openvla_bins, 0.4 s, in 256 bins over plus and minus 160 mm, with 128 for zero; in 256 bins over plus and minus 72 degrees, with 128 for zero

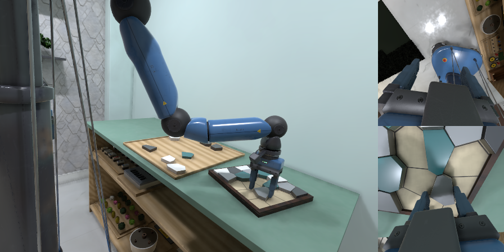R 253 220 679, -11 97 22, 77 22 -60, 56. L -675 45 880, -11 97 23, 99 9 8, 94. Base. Camera 1133, 11 -97 -23

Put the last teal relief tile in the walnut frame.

128 122 127 128 128 128 153 128 128 128 128 128 128 255 128 128 128
